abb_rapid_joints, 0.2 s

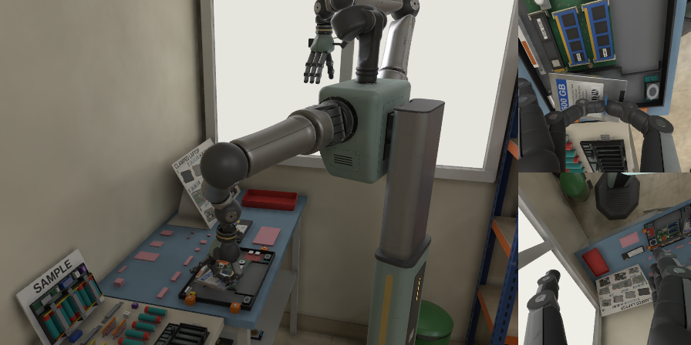R joints -1 146 60 121 -84 73 70, 292 -179 603, 0 0 -100, 0 100 0, 126, tips 0 -75 145, 23 74 147, 0 74 147, -23 74 147. L joints 75 87 -114 130 -56 -29 131, 290 395 56, 7 3 -100, -99 -10 -8, 0, tips 0 10 128, 23 -100 132, 0 -6 130, -23 -100 132. Torso joints 817. Base. Camera -431 1219 790, 55 -77 -34, -81 -58 0
T_ROB_R: MoveAbsJ [-0.7,146.5,59.7,121.0,-84.2,73.1,69.8], vmax, fine, tool0;
T_ROB_R: g_MoveTo 126.1;
T_ROB_R: Set_thumb [0.0,-75.3,145.1];
T_ROB_R: Set_index [23.0,73.7,146.7];
T_ROB_R: Set_middle [0.0,73.6,146.7];
T_ROB_R: Set_ring [-23.0,73.6,146.7];
T_ROB_L: MoveAbsJ [75.2,86.8,-114.4,129.6,-55.7,-28.5,130.8], vmax, fine, tool0;
T_ROB_L: g_MoveTo 0.0;
T_ROB_L: Set_thumb [0.0,9.6,128.4];
T_ROB_L: Set_index [23.0,-99.7,131.8];
T_ROB_L: Set_middle [0.0,-5.8,129.8];
T_ROB_L: Set_ring [-23.0,-99.6,131.8];
Set_torso [816.6];
Set_base [0.0,0.0,0.0];

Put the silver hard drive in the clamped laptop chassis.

T_ROB_R: MoveAbsJ [-0.8,146.5,59.6,120.9,-84.2,73.0,69.7], vmax, fine, tool0;
T_ROB_L: MoveAbsJ [71.9,85.8,-115.5,126.6,-50.0,-29.4,138.9], vmax, fine, tool0;
T_ROB_L: Set_thumb [0.0,1.5,122.8];
T_ROB_L: Set_index [23.0,-101.9,129.2];
T_ROB_L: Set_middle [0.0,7.3,120.8];
T_ROB_L: Set_ring [-23.0,-101.9,129.3];
Set_base [0.1,0.0,0.0];
